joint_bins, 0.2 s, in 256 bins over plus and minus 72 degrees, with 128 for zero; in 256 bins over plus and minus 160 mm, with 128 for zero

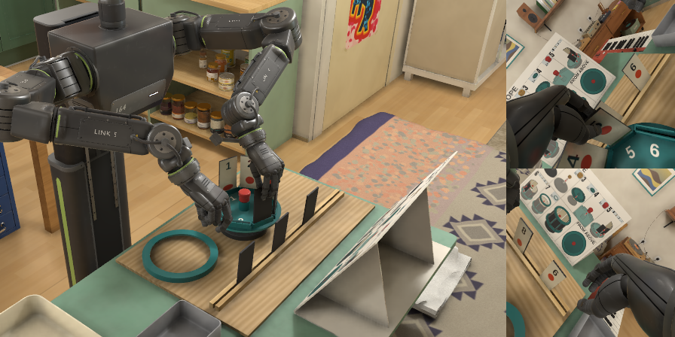R joints 118 56 -123 108 76 -46 43, 559 -230 196, 1 0 -100, 96 26 1, 19, tips 12 24 105, 20 55 105, 6 55 106, -8 34 55, -18 33 50. L joints 104 19 -114 105 53 -60 85, 542 -18 150, 9 2 -100, -96 28 -8, 0, tips 13 -32 104, 20 -43 106, 6 -44 105, -8 -36 47, -18 -35 43. Torso joints 758. Base. Camera 1185 -995 943, -48 70 -53, 81 59 4

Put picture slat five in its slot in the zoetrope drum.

128 128 128 128 128 128 128 59 128 128 128 128 128 128 128 128 128 128 128 128 128 128 128 128 128 128 128 128 128 128 1 128 128 128 128 128 128 128 128 128 128 128 128 128 128 128 128 128 128 128
